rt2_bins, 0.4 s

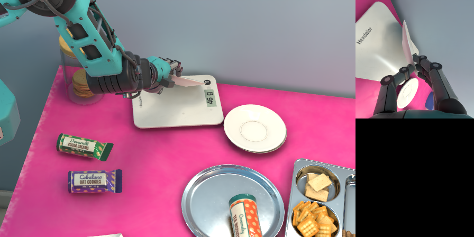R 217 535 118, -26 74 -63, -20 59 78, 0, tips 0 -7 119, 19 1 124, 0 5 122, -19 11 122. Camera 987 -111 1090, -50 44 -74, 62 78 5

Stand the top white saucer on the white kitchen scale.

0 132 111 101 108 122 130 255 128 128 128 128 128 128 128 128 128 128 128 128
